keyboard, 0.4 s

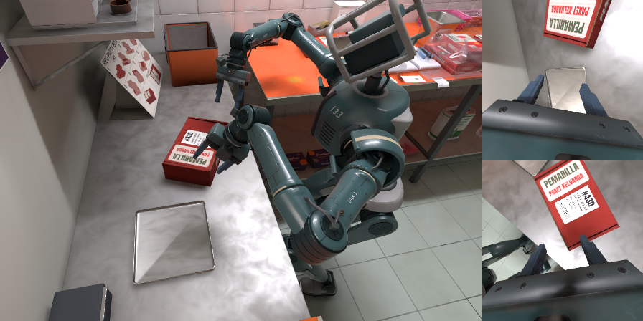R -32 601 890, -21 88 -43, -90 0 44, 66. L -73 588 574, -56 82 11, 81 57 -17, 70. Base. Camera 1588, 2 71 70, 100 -3 0

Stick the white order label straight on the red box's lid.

R> d22 r19 w21 e4 j1 z4
